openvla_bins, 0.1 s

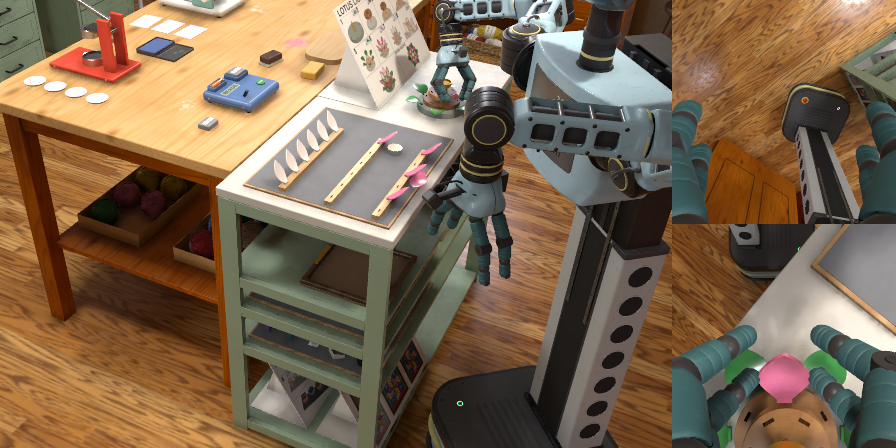R 320 -346 2156, 9 98 17, -97 12 -21, 37, tips 19 -27 131, 19 27 131, -19 27 131, -19 -27 131. L 198 36 1198, -3 81 59, -48 -53 70, 112, tips 19 66 131, 19 -66 131, -19 -66 131, -19 66 131. Base. Camera 1918, 3 -81 -59

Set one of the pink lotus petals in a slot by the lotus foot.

128 129 129 128 128 128 85 128 128 128 128 128 128 128 128 128 128 128 128 128 128 128 128 128 128 255 128 128 128 128 128 128 128 128 128 128 128 128 128 128 128
